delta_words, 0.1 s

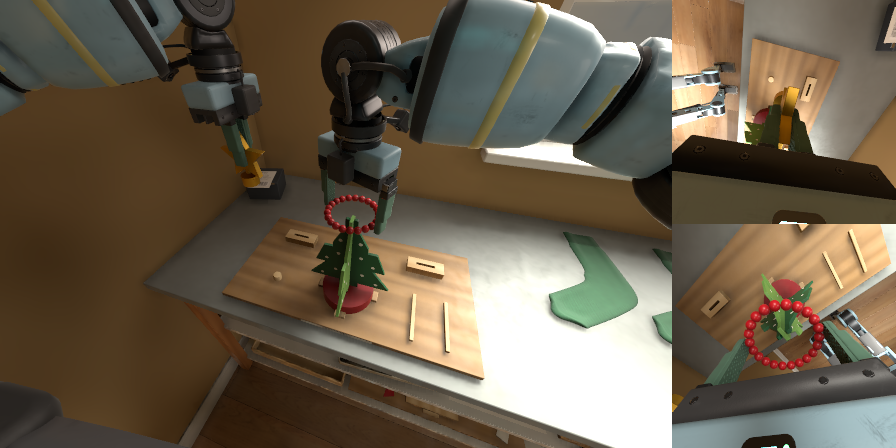R 29 241 301, 0 100 1, 74 1 -67, 100. L -167 182 386, 0 100 0, 31 0 95, 12. Base. Head 10 42. Camera 1263, 0 67 74, 100 0 0

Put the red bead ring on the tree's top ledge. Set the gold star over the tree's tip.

R down 9 tipaway 0 close 14 L right 0 close 12 B500500500 E501500
